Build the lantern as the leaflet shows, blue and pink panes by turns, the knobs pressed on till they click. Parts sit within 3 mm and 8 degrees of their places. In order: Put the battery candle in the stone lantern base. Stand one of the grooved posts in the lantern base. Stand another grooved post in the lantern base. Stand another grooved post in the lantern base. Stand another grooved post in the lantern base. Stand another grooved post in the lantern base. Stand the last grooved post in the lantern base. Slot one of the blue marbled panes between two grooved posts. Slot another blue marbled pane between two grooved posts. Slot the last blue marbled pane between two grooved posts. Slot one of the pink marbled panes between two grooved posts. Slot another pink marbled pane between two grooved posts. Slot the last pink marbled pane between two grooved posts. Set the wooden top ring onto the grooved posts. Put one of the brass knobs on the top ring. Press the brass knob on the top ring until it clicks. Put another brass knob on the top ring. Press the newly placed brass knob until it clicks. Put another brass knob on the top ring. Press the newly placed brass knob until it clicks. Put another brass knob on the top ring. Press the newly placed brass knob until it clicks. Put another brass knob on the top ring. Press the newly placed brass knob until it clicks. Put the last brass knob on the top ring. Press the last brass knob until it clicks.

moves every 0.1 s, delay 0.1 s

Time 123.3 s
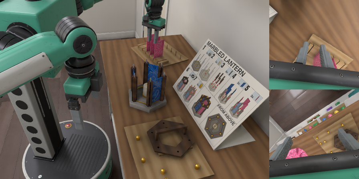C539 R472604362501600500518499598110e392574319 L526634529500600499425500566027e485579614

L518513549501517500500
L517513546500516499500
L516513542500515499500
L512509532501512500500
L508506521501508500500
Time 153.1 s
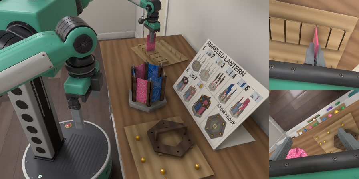C539 R472604362501600500518500598110e392573319 L526657576500600500452500588002e455588634

L499459489499494500500
L500459476499490500500
L501464464500487500500e525486488
L502467458500486501500e530480484
L502466457499486501500e531479481
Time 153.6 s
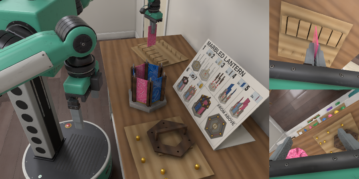C539 R472604362501600500518500598110e392573319 L527640567500600500441500580002e460584631

L501467457499486501500e531483480
L501468456499486500500e531482478
L501470456499485500500e531480475
L501471455499485500500e530479473
L502474453499485501500e530480471
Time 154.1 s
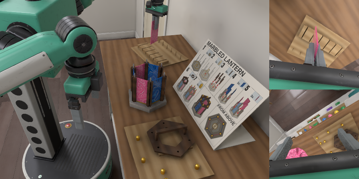C539 R472604362501600500517500598110e392574319 L528623544499600499421500562002e476574620

L502478451499485501500e530480467
L502481450499485500500e529481465
L502483449499485500500e527480463
L502487448499485500500e526482461
L502491448499485500500e525484458
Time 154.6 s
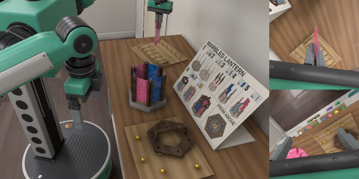C539 R472604362501600500518500598110e392574319 L530612518498600497407499538002e491563603

L502495447498485500500e523487457
L502497447498485499500
L501500447499486499500
L501503448499486500500
L502505451498487500500
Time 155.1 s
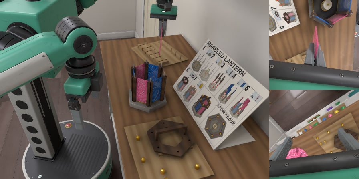C539 R472604362501600500518500598110e392574319 L532610486499600496400500509002e505555575

L502504456498488499500e511495459
L501503467499491499500
L500501479499494500500
L500500490499497500500
hold
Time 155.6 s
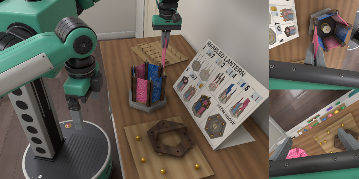C539 R472604362501600500518499598110e392574319 L533612467500600494400499492002e509554560

hold
hold
hold
hold
L499499502
L499499503
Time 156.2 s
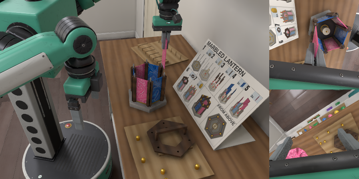C539 R472604362501600500518499598110e392574319 L533612467500600494400500491002e509554560

hold
hold
hold
L499504500500499500500
L500510499500498500500
L500513500
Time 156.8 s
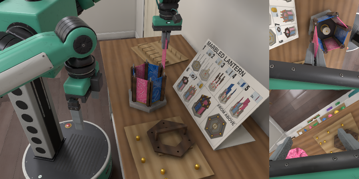C539 R472604362501600500518500598110e392574319 L533612467500600494400500491002e509554561

L499512501
L499508502
L499505503
L498504503
L498504503
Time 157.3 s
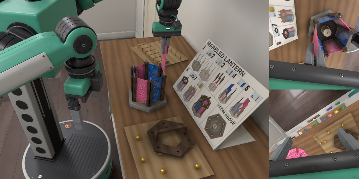C539 R472604362501600500517500598110e392574319 L534618467500600494401500490002e510557561

L499504503
L499504502
hold
L499500501
hold
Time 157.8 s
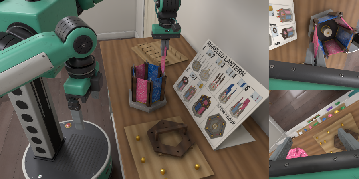C539 R472604362501600500518500598110e392574319 L533620468500600494401500490002e511558561

hold
L500503498503500500500
L500507495505500501500
L499511495505500501500
L499516497503500500500
L499526500
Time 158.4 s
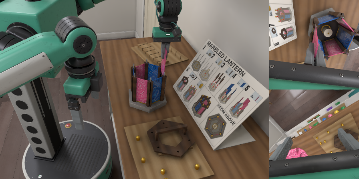C539 R472604362501600500518499598110e392574319 L534623466499600500401499490002e512558556

L499536501e506515495
L499542501
L499541500500500500500
L499536500
L499528500
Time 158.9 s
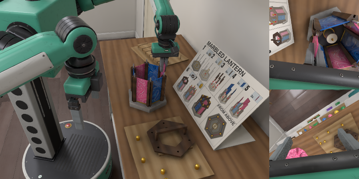C539 R472604362501600500517500598110e392574319 L534644466499600501401499490002e515568553

L499519500
L499512499500500500511
L499505499
hold
hold
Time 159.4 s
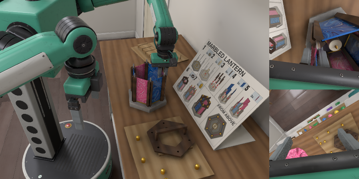C539 R472604361501600500518499598110e392574319 L534652465499600501401499490013e516571552

hold
hold
hold
hold
R505504504500499500460e507498500 L499491501
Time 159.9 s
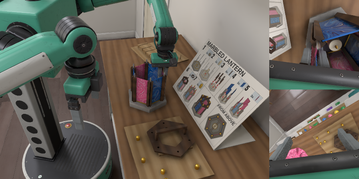C539 R472604362501600500517500598110e392574319 L534652466499600501401499490013e516571552

R512509509500497500460e515494501 L499481502
R521516514500496500460 L500468502
R528521518500494500460 L501458503500498500500
R534525521500493500469e538483505 L504455510500494500500e493477509
R536527522500493499500 L509460521500491500520e491479517
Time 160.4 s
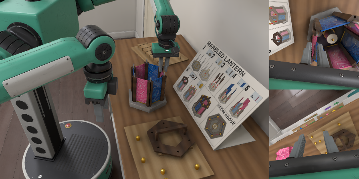C539 R482612368500600500510500599034e400569320 L534637466499600501401499487013e514565554

R537528523500493499500 L517475534500490500500
R538527523500492499500 L522492543500490500500
R538527523500492499500 L524501548500490500500
R538528523500493499500e548491517 L524504548500491500500
R537528522500493499500e548494519 L523505548500491500500
